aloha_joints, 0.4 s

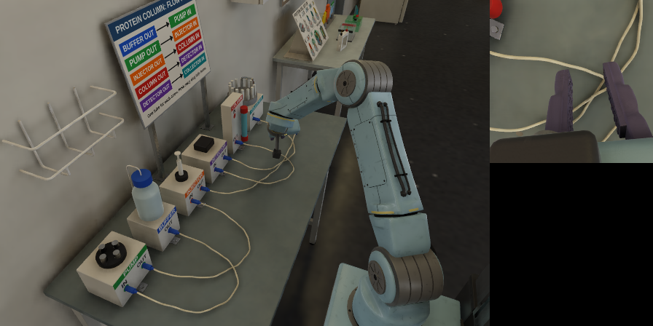R joints 58 43 21 96 -77 27 64, 506 -472 96, 27 -49 -83, -83 -55 5, 27. Torso joints 527. Base. Camera 192 491 821, 31 -70 -64, -92 -39 -2
[1.006, 0.754, 0.364, 1.670, -1.352, 0.475, 1.122, 0.37, 0.527, 0.000, 0.000, 0.000]

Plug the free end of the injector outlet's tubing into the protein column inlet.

[1.091, 0.948, 0.409, 1.269, -1.098, 0.776, 0.843, 0.37, 0.527, 0.000, 0.000, 0.000]
